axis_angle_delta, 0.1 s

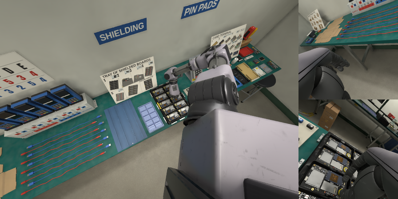R 64 -516 53, 0 0 -100, -50 87 0, 4, tips 15 33 124, 22 60 125, 5 44 74, -11 40 66, -27 37 60. L 299 360 194, 0 0 -100, -100 0 0, 96, tips 15 12 123, 26 -105 124, 5 -106 125, -16 -106 122, -40 -102 103. Base. Head -76 66. Camera 174 -58 900, 10 -40 -91, -97 -24 0

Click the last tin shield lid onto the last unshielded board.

right position: 2.6 1.5 2.7; rotation: 0.98 -0.09 0.15 0.1; gripper: 1.4; thumb: 0.0 -0.8 0.0; index: 0.1 0.8 0.0; middle: 0.0 0.0 0.0; ring: 0.0 0.0 0.0; little: 0.0 0.0 0.0
left position: 0.0 -0.1 0.0
base: 0.0 0.0 0.0
head: 0.1 0.0
